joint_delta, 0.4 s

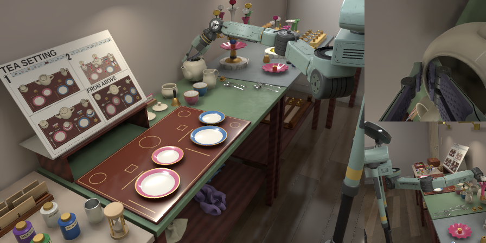R joints 56 97 -85 53 -66 58 58, 967 -263 118, 65 28 -70, -65 -28 -71, 9. Torso joints 544. Base. Camera 120 1090 643, 49 -72 -49, -85 -51 -9

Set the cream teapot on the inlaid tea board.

R528577514586507518600491 B500500500
